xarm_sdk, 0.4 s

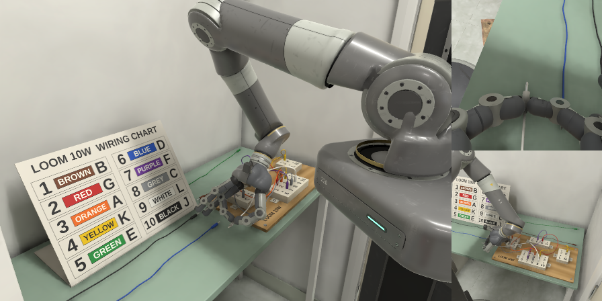R 232 -323 44, 56 40 -72, 68 -72 12, 1, tips 0 -14 158, 30 96 176, 0 10 161, -30 98 176. Base. Camera 464 377 562, -27 -88 -38, -96 29 1
arm.set_servo_cartesian([231.6, -323.4, 44.4, 170.5, -42.7, 49.7])
arm.set_gripper_position(7)
arm.move_thumb(0.0, -14.4, 157.9)
arm.move_index(30.3, 96.4, 175.9)
arm.move_middle(0.0, 10.3, 160.9)
arm.move_ring(-30.3, 97.8, 175.5)
base.move(0.0, 0.0, 0.0)

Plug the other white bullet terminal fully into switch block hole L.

arm.set_servo_cartesian([218.6, -333.5, 90.8, 172.5, -33.4, 53.9])
arm.set_gripper_position(0)
arm.move_thumb(0.0, -9.4, 154.9)
arm.move_index(30.3, 95.7, 176.4)
arm.move_middle(0.0, 0.3, 154.9)
arm.move_ring(-30.3, 94.9, 176.6)
base.move(0.1, 0.0, 0.0)
